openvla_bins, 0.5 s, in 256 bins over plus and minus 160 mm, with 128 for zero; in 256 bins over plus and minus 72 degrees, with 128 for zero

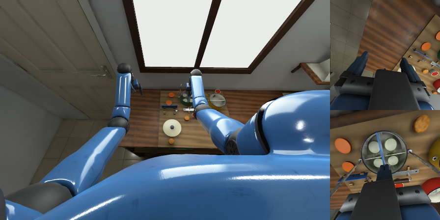R 215 -136 963, 0 50 87, 100 0 0, 2. L -225 -115 809, 0 49 87, 97 -22 13, 94. Base. Camera 893, 0 -49 -87

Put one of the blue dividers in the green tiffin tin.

128 133 137 129 128 128 0 128 128 128 128 128 128 255 128 128 128
